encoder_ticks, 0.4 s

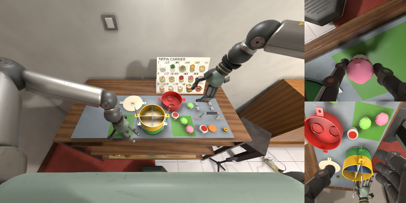R joints 125 56 -123 107 -64 33 -51, 505 -245 282, -3 38 -92, -97 -24 -7, 69, tips 0 -44 145, 23 42 147, 0 42 146, -23 43 147. L joints 97 37 -126 126 -60 -17 54, 389 177 58, 6 0 -100, 50 86 4, 40, tips 0 39 145, 23 -92 137, 0 -19 157, -23 -92 137. Torso joints 795. Base. Head 0 52. Camera 131 -1 694, 61 0 -79, 0 -100 0
3469,2688,654,3270,1317,2418,1473,69,0,-44,145,23,42,147,0,42,146,-23,43,147,3156,2463,615,3485,1363,1856,2664,40,0,39,145,23,-92,137,0,-19,157,-23,-92,137,795,0,0,2048,2047,2639

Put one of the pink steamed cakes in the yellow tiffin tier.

3469,2688,654,3270,1317,2418,1473,69,0,-44,145,23,42,147,0,42,146,-23,43,147,3274,2466,704,3559,1274,1992,2734,25,0,36,145,23,-92,137,0,-14,156,-23,-92,137,795,0,0,2048,2048,2640
